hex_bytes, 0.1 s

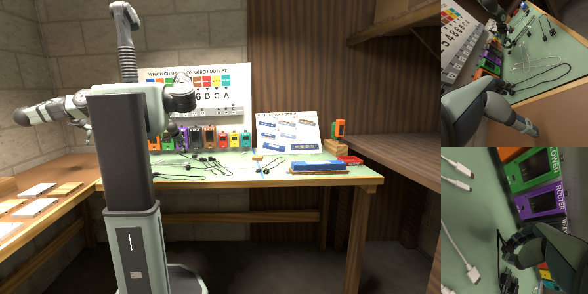R -251 371 1362, 32 95 2, -4 0 100, 16, tips 13 26 104, 20 54 105, 5 54 105, -8 36 47. L -741 273 1273, 1 100 0, -92 1 -38, 81, tips 13 10 103, 18 -89 104, 3 -90 105, -11 -90 102. Base. Camera 447, -1 25 97, 100 5 0

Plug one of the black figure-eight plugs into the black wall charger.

7E08168057B680B720FD3800800800800800800800800800800800800800800800800800800000800800800800800800800800800800800800800800800
